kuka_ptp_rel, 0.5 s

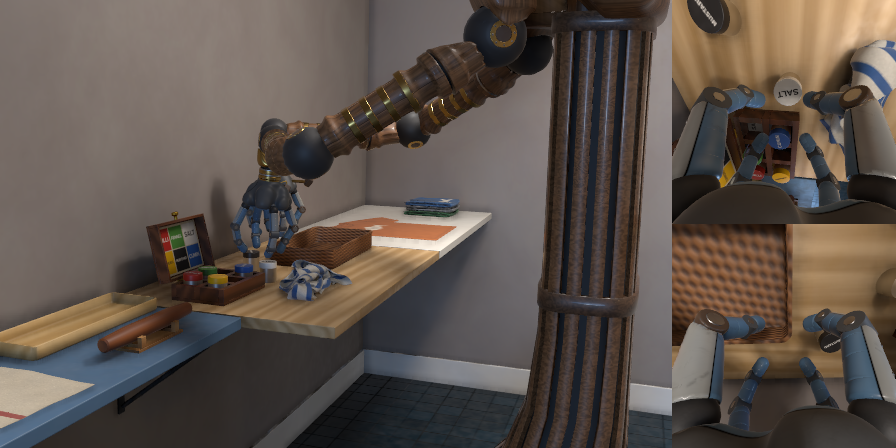R joints 33 59 -77 73 57 -92 -8, 789 -203 109, -1 0 -100, 72 69 0, 79, tips 0 -50 179, 49 0 178, 0 49 179, -49 0 178. L joints 26 57 -84 88 51 -90 103, 715 32 101, 11 0 -99, -71 -69 -8, 80, tips 0 50 179, 49 0 179, 0 -49 179, -49 0 178. Torso joints 465. Base. Camera -209 1913 494, 35 -92 -16, -93 -36 1

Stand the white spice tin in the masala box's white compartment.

R: PTP_REL {A1 -1.38, A2 1.58, A3 1.26, A4 -5.73, A5 0.87, A6 1.45, A7 -4.06}
R: GRIP(79.6)
L: PTP_REL {A1 -3.67, A2 -0.81, A3 0.41, A4 -3.15, A5 -1.06, A6 1.43, A7 0.95}
L: GRIP(79.4)
